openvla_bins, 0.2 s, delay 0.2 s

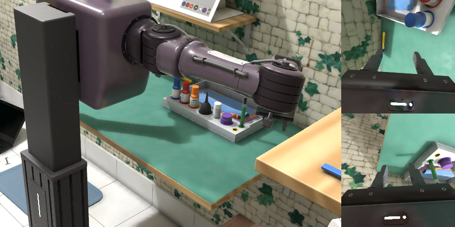R 326 36 1503, 14 54 83, -94 -20 29, 47. L -29 -179 1815, 34 43 83, -53 82 -21, 69. Base. Camera 852, 5 -88 -48

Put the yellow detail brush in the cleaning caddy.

128 128 128 128 128 128 109 128 139 134 128 128 128 159 128 128 128
